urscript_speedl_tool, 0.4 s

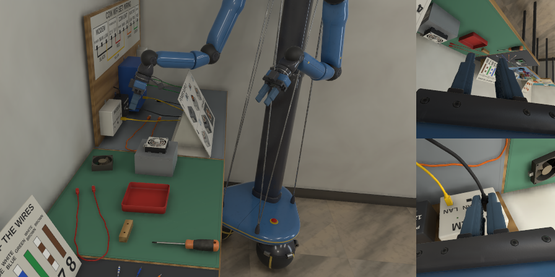R -294 633 1498, -31 93 -21, 8 -19 -98, 11. L 249 507 1339, -53 71 -46, 66 0 -75, 34. Base. Camera 805, 3 46 89, 100 -6 0

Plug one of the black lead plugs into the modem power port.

speedl(in_tool([-0.055, -0.028, 0.056, 0.06, -0.14, 0.30]), a=5) # right
rq_move(255) # right
speedl(in_tool([0.000, 0.000, 0.000, 0.00, 0.00, 0.00]), a=5) # left
rq_move(164) # left
set_base([0.000, 0.000, 0.000])
